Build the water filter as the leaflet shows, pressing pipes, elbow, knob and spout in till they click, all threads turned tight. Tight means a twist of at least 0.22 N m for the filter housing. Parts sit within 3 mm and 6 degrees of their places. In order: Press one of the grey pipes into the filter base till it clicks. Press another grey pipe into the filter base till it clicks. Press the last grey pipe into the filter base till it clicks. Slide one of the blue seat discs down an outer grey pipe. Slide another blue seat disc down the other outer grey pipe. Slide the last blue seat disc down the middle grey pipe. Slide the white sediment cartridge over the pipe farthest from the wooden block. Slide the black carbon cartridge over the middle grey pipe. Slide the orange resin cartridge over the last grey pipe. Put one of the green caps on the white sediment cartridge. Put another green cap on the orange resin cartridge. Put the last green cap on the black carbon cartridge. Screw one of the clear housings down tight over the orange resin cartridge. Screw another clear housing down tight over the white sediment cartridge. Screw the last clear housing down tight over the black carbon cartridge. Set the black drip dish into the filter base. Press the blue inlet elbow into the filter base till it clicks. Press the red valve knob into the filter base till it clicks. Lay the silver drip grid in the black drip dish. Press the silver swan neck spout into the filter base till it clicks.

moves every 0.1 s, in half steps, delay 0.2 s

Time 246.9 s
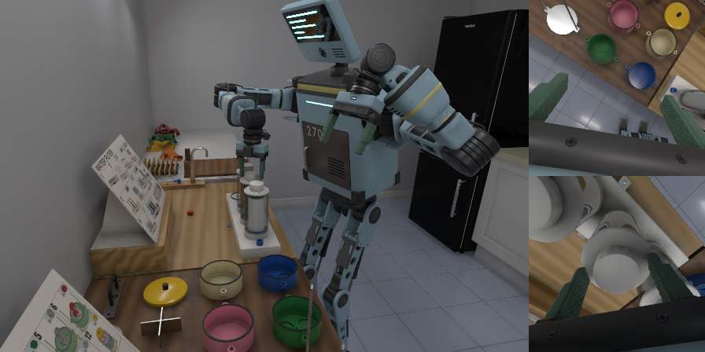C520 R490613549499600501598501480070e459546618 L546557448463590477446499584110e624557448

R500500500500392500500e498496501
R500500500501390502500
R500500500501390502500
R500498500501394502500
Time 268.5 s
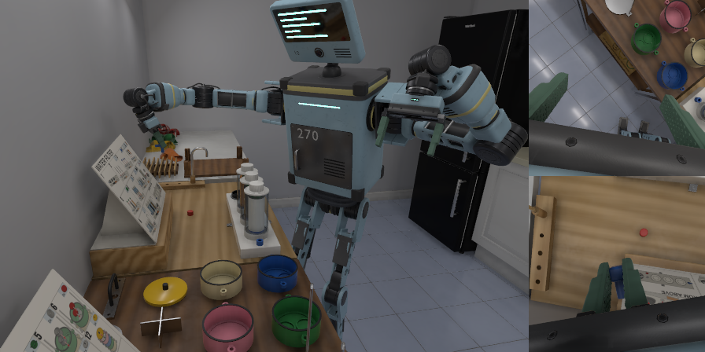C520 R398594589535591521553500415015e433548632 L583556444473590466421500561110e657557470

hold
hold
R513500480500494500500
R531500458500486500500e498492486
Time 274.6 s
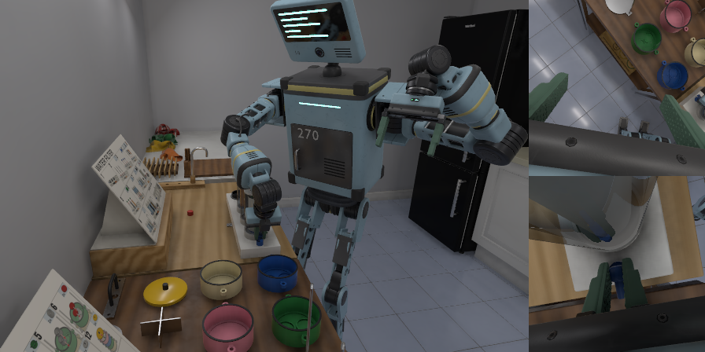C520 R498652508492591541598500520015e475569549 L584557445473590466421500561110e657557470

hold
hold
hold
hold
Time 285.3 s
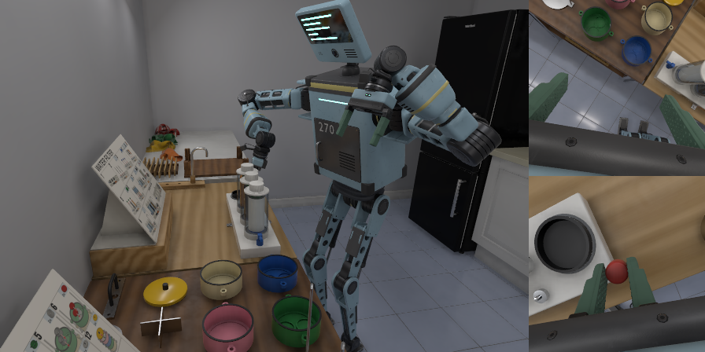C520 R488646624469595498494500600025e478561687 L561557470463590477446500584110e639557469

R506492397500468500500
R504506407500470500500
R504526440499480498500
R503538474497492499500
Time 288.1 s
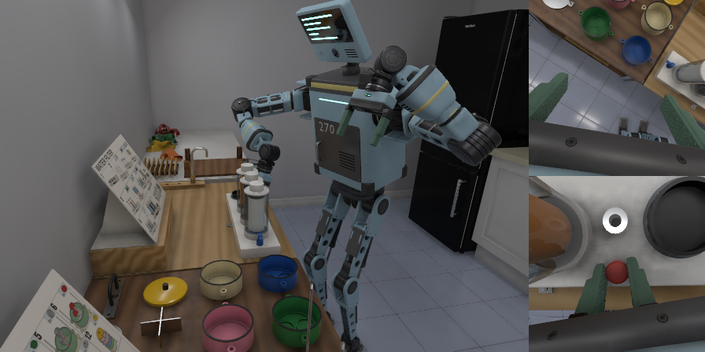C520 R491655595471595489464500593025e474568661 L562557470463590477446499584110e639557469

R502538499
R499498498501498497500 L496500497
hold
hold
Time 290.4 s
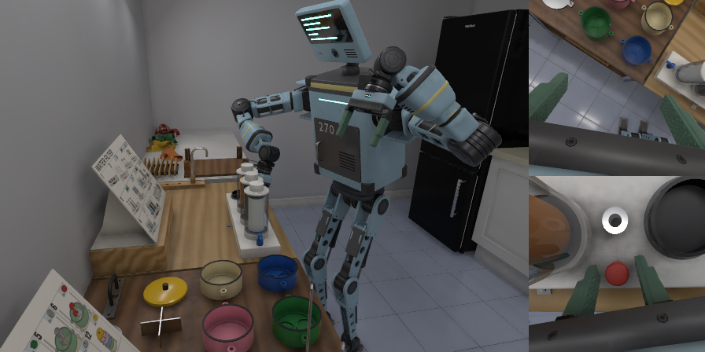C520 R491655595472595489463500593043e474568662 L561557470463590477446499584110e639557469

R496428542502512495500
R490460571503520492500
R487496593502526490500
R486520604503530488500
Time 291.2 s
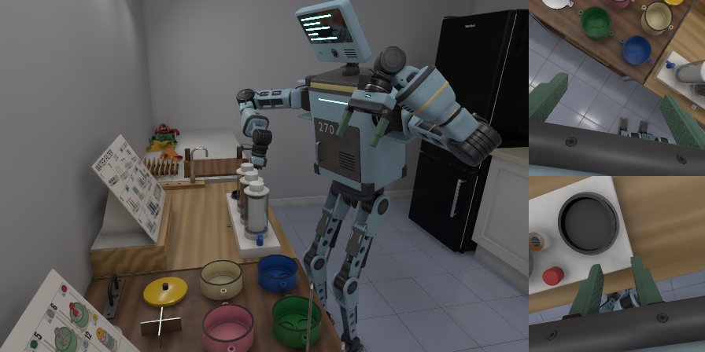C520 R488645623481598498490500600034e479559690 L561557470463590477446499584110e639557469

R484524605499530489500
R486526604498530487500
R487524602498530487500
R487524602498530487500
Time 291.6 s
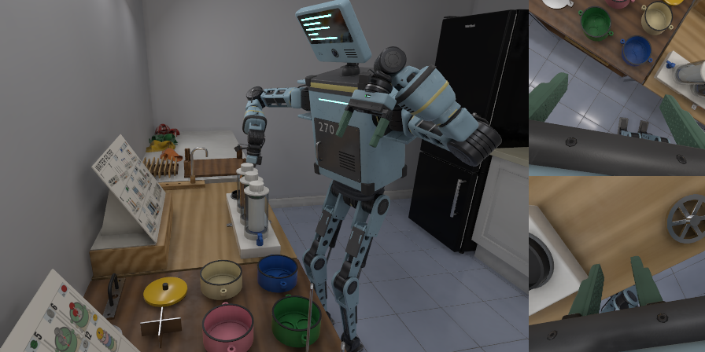C520 R485650646490599501513501599034e492558711 L561557470463590477446499584110e639557469

R487522597497528490500
R490518580498522492500
R492514557499516494500
R494506529
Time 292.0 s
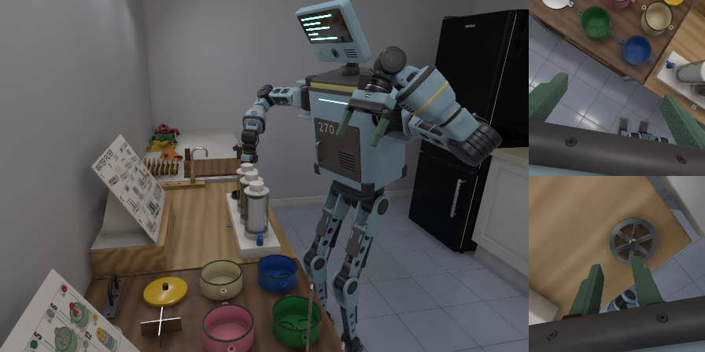C520 R482655667498600500534500594034e506557725 L561557470463590477446499584110e639557469

R498502510500502500500
R500500500
hold
hold
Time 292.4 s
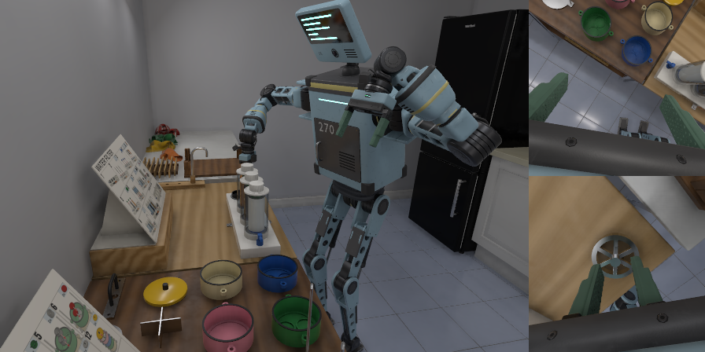C520 R481656673500600500539500592034e510556728 L561557470463590477446499584110e639557469

hold
R502516495
R503532492
R502536495
R502532499
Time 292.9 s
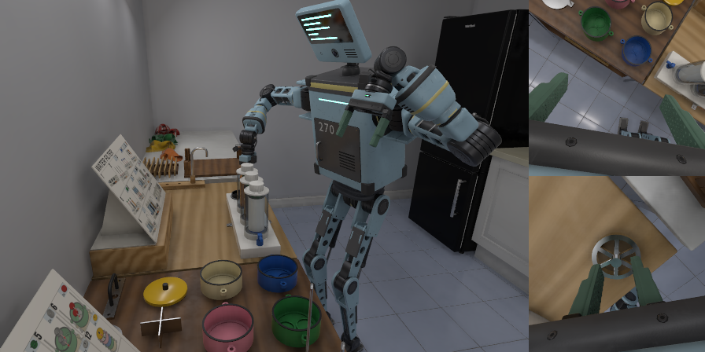C520 R482660672500600500539500592034e508557726 L561557470463590477446499584110e639557469

R502520499
hold
hold
R500498500500500500473
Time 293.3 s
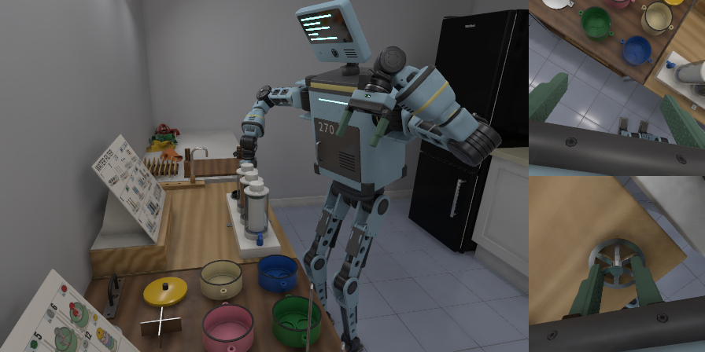C520 R482664672500600500539500592034e505558724 L561557470463590477446499584110e639557469

hold
hold
hold
hold
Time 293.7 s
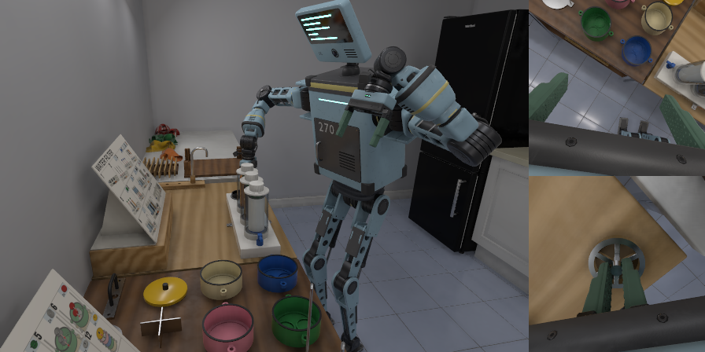C520 R482664672500600500539500592012e505558724 L561557470463590477446499584110e639557469

hold
R499478498
R498454492
R497440470500496500500
R494438445500492500500
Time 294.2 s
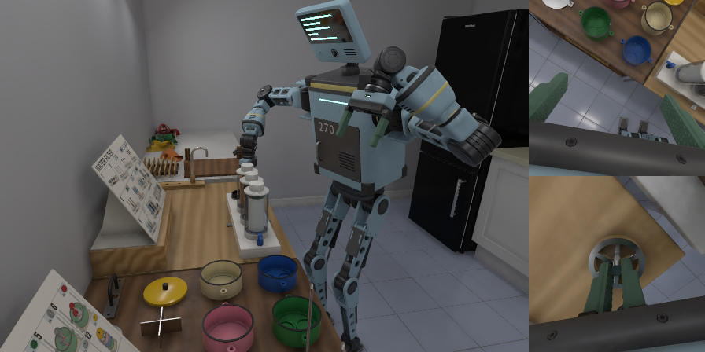C520 R482659671500600500539500592012e508557726 L561557470463590477446500584110e639557469

R490450420500488500500
R489466408500486500500
R488476401500486500500
R488478401500486500500
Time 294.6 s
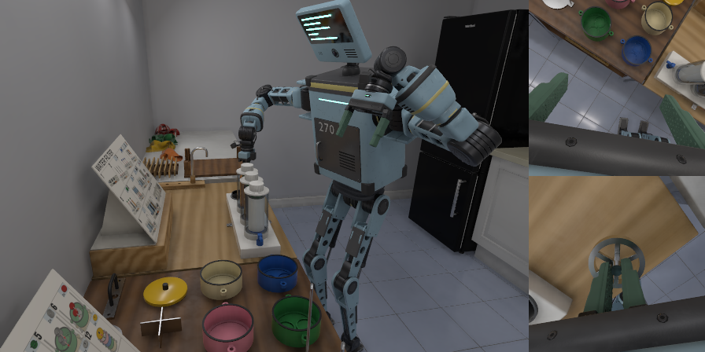C520 R480648656500600500531500595012e500557720 L561557470463590477446500584110e639557469

R488476401500484500500
R489476403500486500500e441498420
R488476401500486500500e444492416
R489478403500486500500e453494416
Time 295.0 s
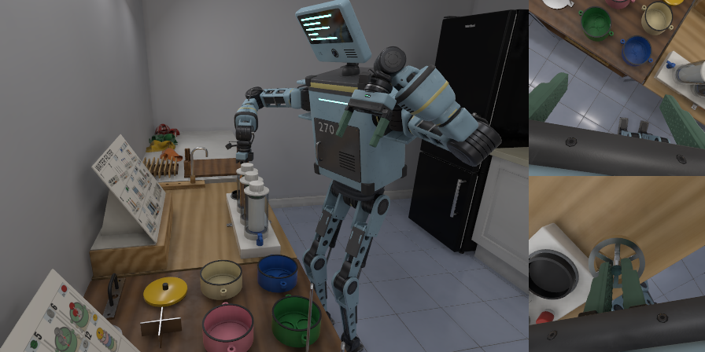C520 R478644637500600500522500598012e490558709 L561557470463590477446500584110e639557469

R491492407498486501500e460502417
R491506418498486501500e468506420 L500498500
R495528449
R495534476
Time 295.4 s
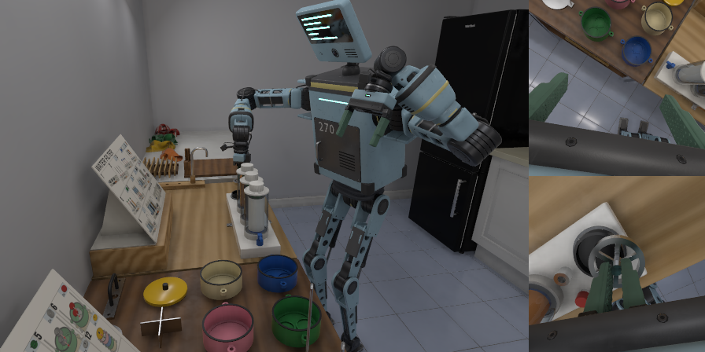C520 R475641616500600500511500599012e479557690 L561557470463590477446500584110e639557470

R500526496
R500508500500498500500
hold
R500500500500500500500
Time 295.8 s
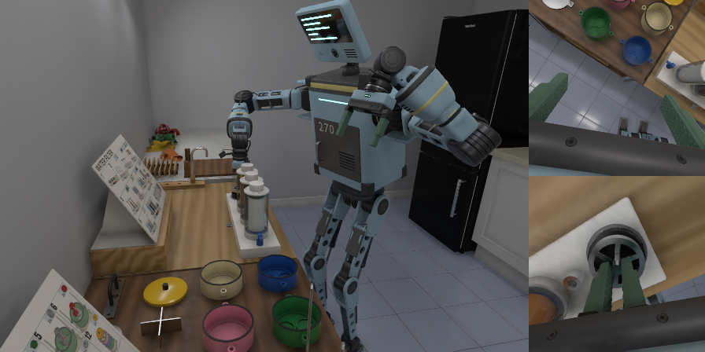C520 R475647611500600500509500600012e476560682 L561557470463590477446500584110e639557469

hold
R503504501500496500500
R504508500500494500500
R504512498500494500500
R501516497500496500500
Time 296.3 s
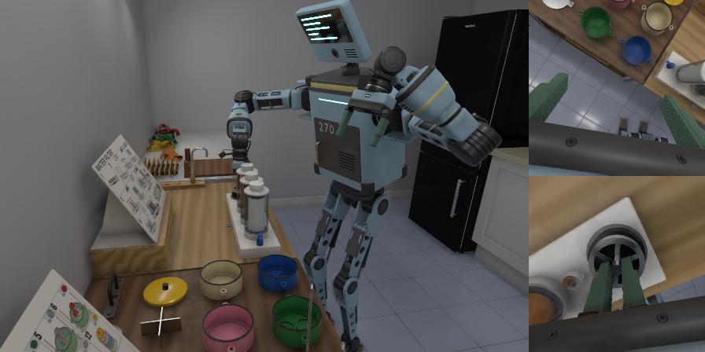C520 R475647611500600500507500600013e477560682 L561557470463590477446499584110e639557469

R502518499
R500518500500498500500
R500516500
R500516500
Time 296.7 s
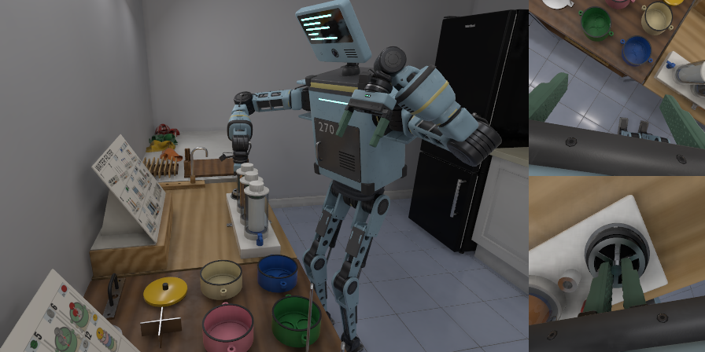C520 R476651611500600500504500600013e476562680 L561557470463590477446499584110e639557469

hold
R500502500
hold
hold
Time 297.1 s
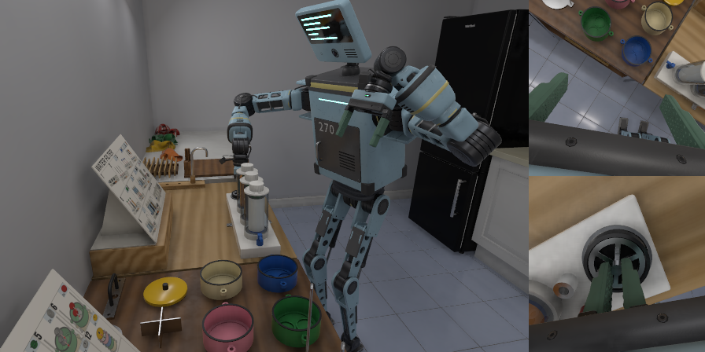C520 R475653611500600500504500600013e476563680 L561557470463590477446499584110e639557469

R500502500500500500521
hold
hold
hold
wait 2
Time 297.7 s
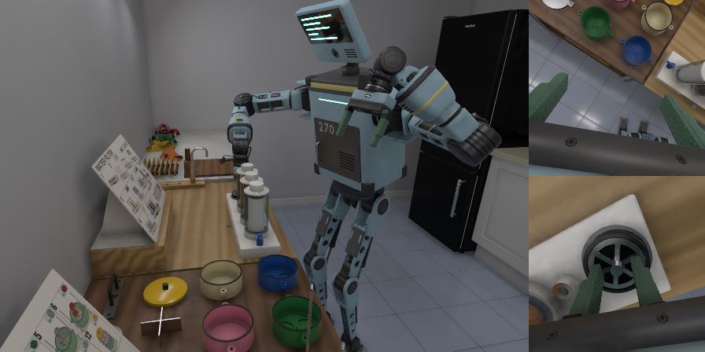C520 R476653611500600500504500600034e476563680 L561557470463590477446499584110e639557469

R500472500
R499444503500502500500
R492422506500512500500
R485422514500522500500
R476442520500530500500e507470528
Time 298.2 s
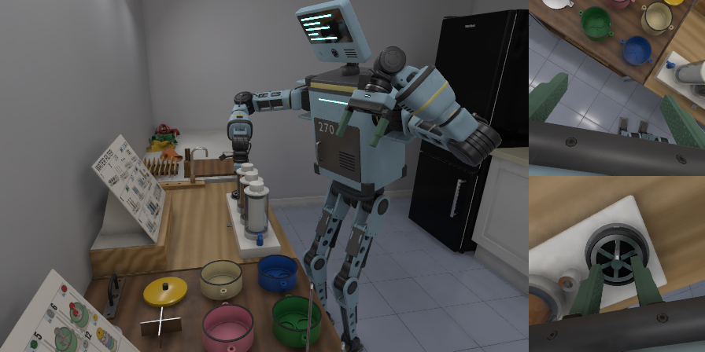C520 R475645612500600500505500600034e477559683 L561557470463590477446499584110e639557469

R472468525499536498500e508480525
R470484526499538498500
R469482524500538500500
R470484526500538500500
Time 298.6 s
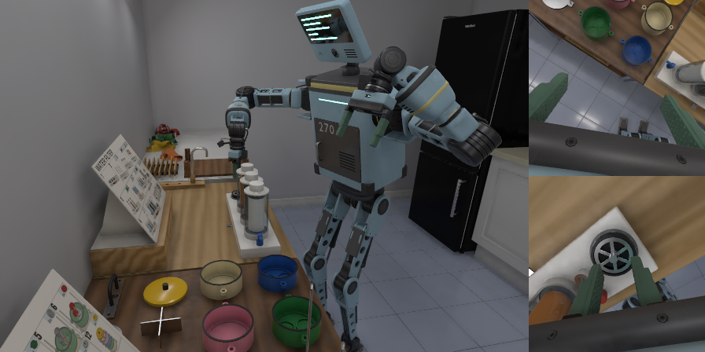C520 R471635615500600500525500597034e478555688 L561557470463590477446499584110e639557469

R470484526500538500500
R468484526500540500500
R469484524500538500500
R470484526500538500500
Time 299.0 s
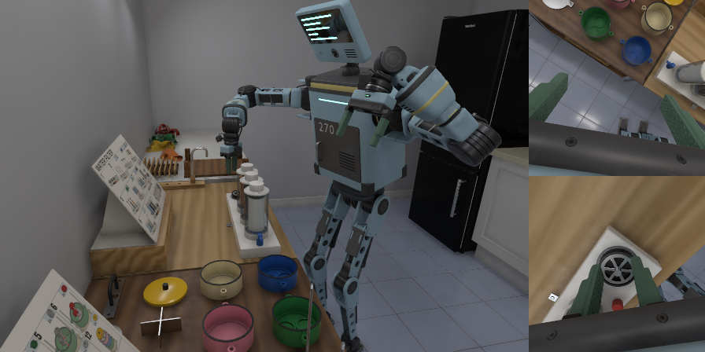C520 R464631621500600499552500585034e480554693 L561557470463590477446499584110e639557469

R470482526500538500500
R468482526500540500500
R470484526500538500500
R469484524500538500500
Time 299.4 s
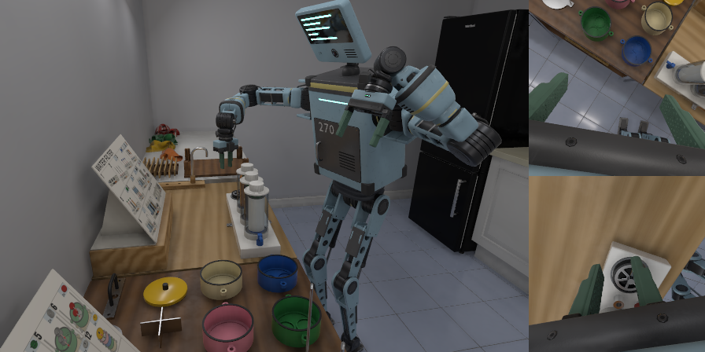C520 R457627627500600500577500564034e482553697 L561557470463590477446499584110e639557469

R470484526500538500500e504488509
R470484526500538500500
R470484526500538500500
R470482526500538500500
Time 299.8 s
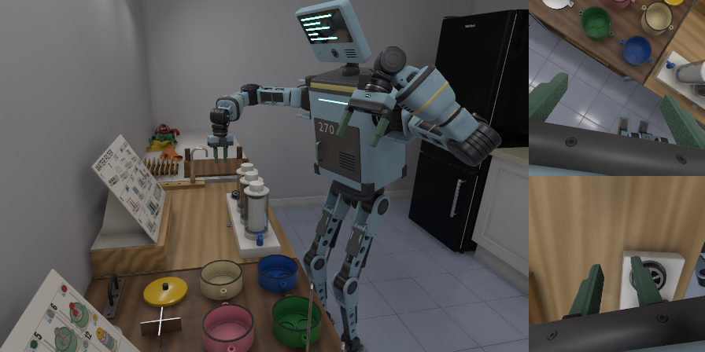C520 R451624632500600500591500542034e483552699 L561557470463590477446499584110e639557469

R468484526500538500500
R469484524500538500500
R472484525500538500500
R470484526500540500500
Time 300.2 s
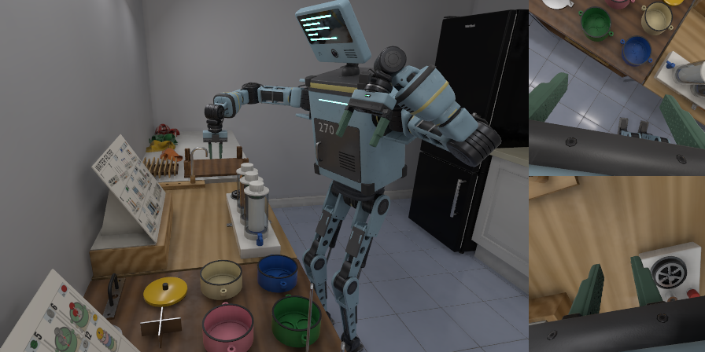C520 R444621637500600499599500514034e484551701 L561557470463590477446499584110e639557469

R470484526500538500500
R469482524501538502500
R469482524501538502500
R470484526500538500500
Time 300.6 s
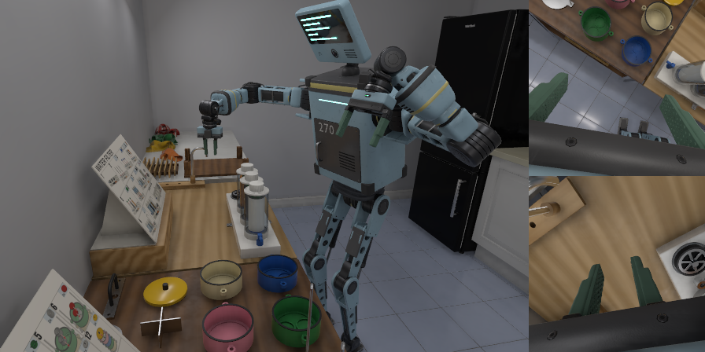C520 R437617643500600500598500482034e485550702 L561557470463590477446499584110e639557469

R470484526500538500500
R470484526500538500500
R470484526500538500500e497490495
R470484526500538500500
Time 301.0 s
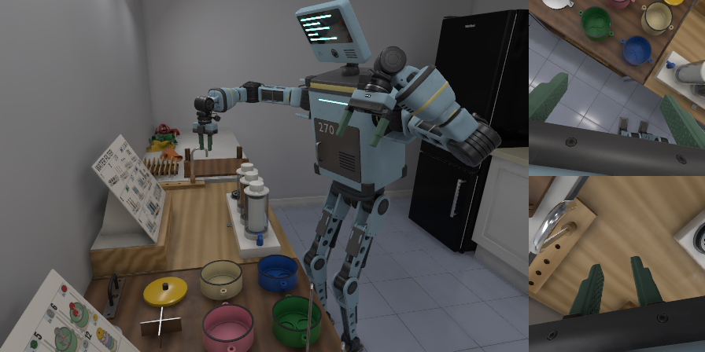C520 R430613649500600500589500454034e485550702 L561557470463590477446499584110e639557469

R469482524500538500500
R470484526500538500500
R470484526500538500500
R470484526500540500500
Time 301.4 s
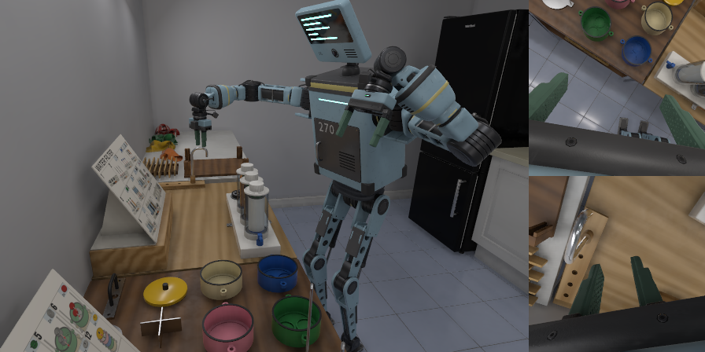C520 R423609654500600500572500431034e484548700 L561557470463590477446499584110e639557469

R470484526501540502500
R469482524501538502500
R469484524500538500500
R470494526500538500500
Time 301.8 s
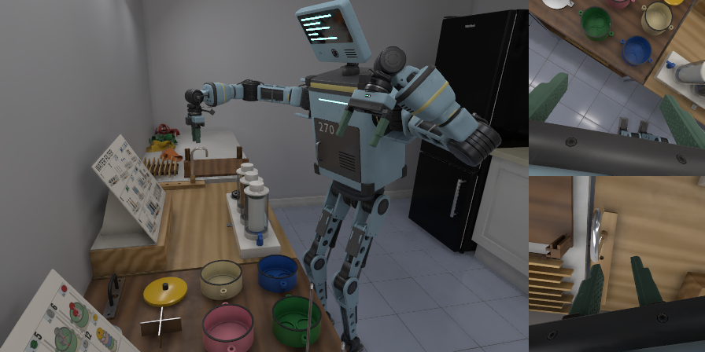C520 R418606659500600500551500414034e483547699 L561557470463590477446499584110e639557469

R474508524500534500500
R481528516500522500500
R490542507500512500500
R496532502
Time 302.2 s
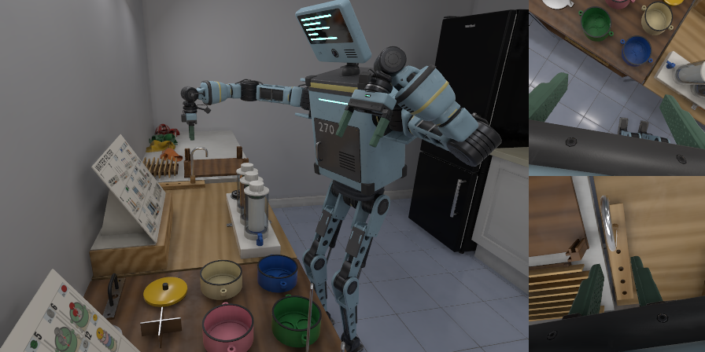C520 R411606665500600500524500403034e481548695 L561557470463590477446499584110e639557469

hold
hold
hold
R504518498499500503500
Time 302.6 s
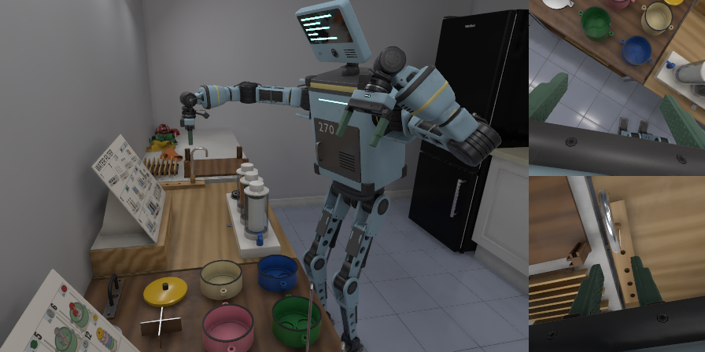C520 R410611665500600500521500402034e481550694 L561557470463590477446499584110e639557469

R505536497500500504500
R504548500
R503548501
R502548499e497510495
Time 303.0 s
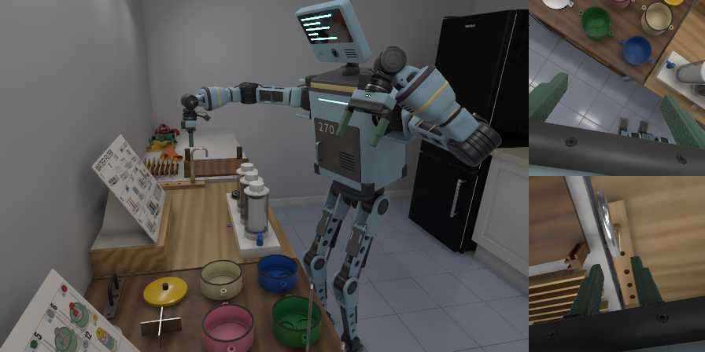C520 R411616665498600500521500402034e481552695 L561557470463590477446499584110e639557469

R499546498
R497540499499500503500
R500538500
R501522502
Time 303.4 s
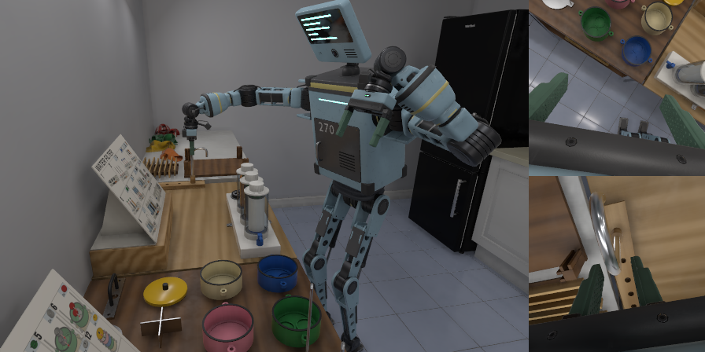C520 R411626665498600500521500402034e481554694 L561557470463590477446499584110e639557469

R500506500
hold
R500500500500500500467
R500500500
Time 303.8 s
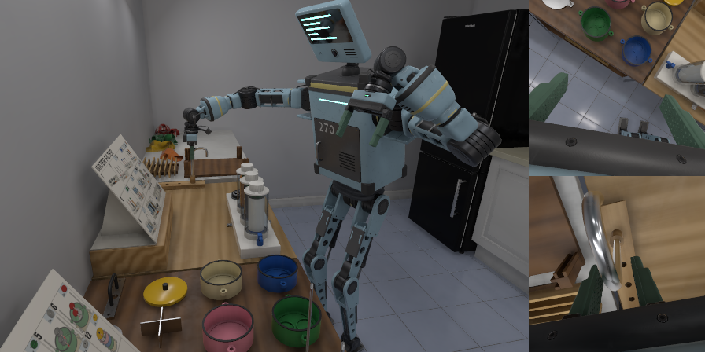C520 R411630665497600499521500402034e481556694 L561557470463590477446499584110e639557469

hold
hold
hold
hold
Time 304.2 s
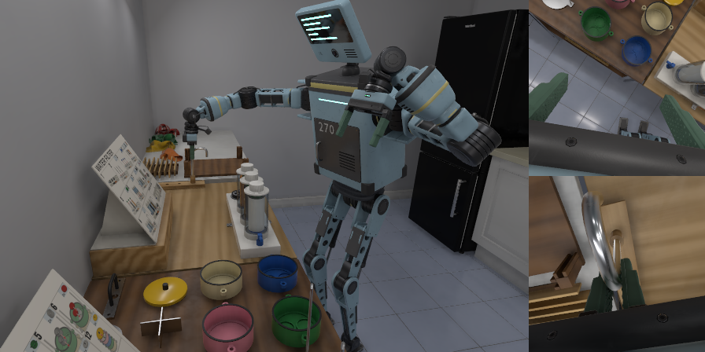C520 R411630665497600499521500402011e481556694 L561557470463590477446499584110e639557469

R497498499501500497500
R495492498502500495500
R496480497
R499464498
R501446502
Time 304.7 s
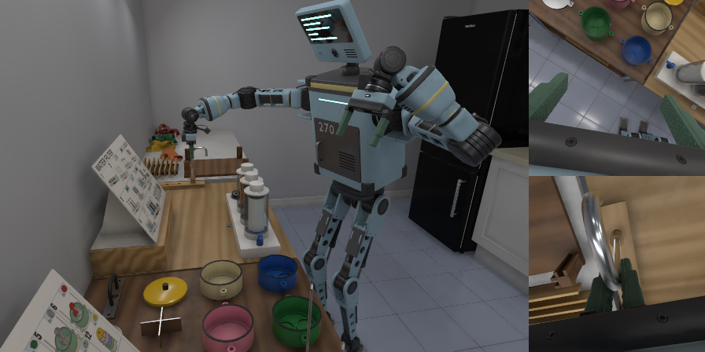C520 R410628664500600500521500402011e480555692 L561557470463590477446500584110e639557469

R501436502499500498500
R500438500
R500450500
R500472500
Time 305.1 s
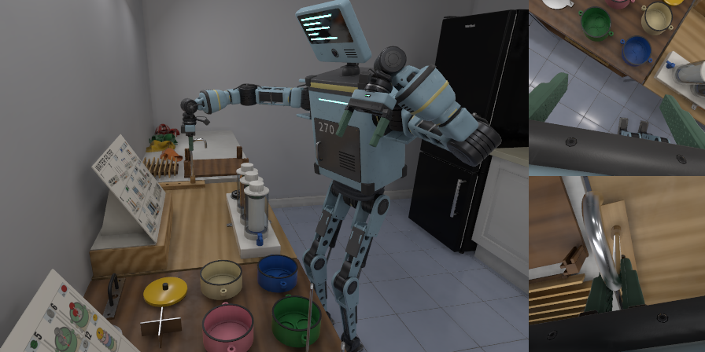C520 R410617665500600500521500402011e480552693 L561557470463590477446499584110e639557469

R500490500
hold
R500500500
R500496500
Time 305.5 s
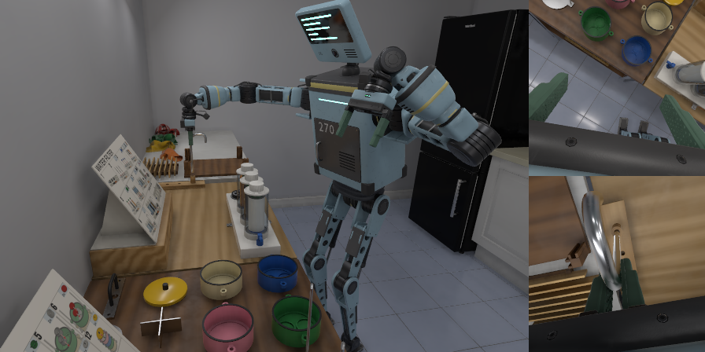C520 R410612665500600500521500402011e481550694 L561557470463590477446499584110e639557469

R503476496500498500500
R509454491500494500500
R526452472500482500500
R544466454500470500500
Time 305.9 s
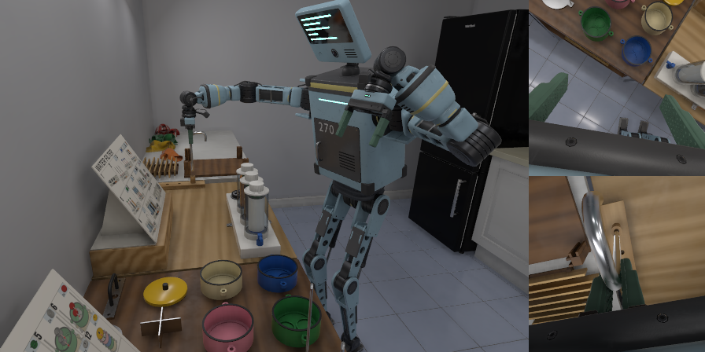C520 R411608664500600500522500402011e481549694 L561557470463590477446500584110e639557469

R554482443500464500500e511488519
R556494442500464500500e509490514
R557500439500464500500
R555502440499464498500
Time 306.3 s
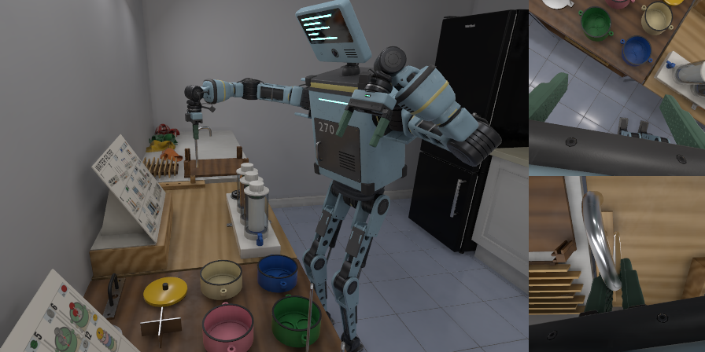C520 R422602652500600500546500411011e483545698 L561557470463590477446499584110e639557470

R555504440499462498500
R557502439500462500500
R557502439500462500500
R557500439499462498500
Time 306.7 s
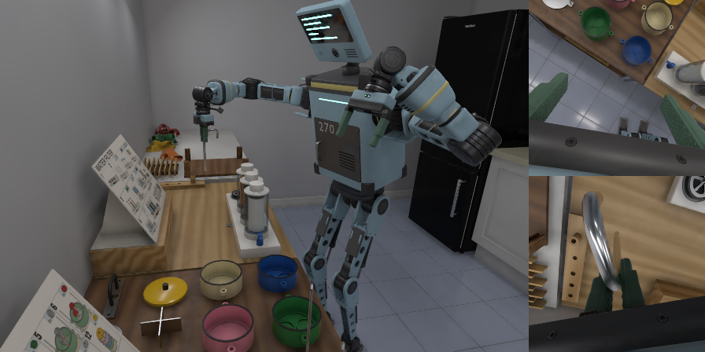C520 R433602641500600500566500425011e484545699 L561557470463590477446500584110e639557470

R556500442499464498500
R555500440500464500500e490490478
R555502440500464500500
R557500439500462500500
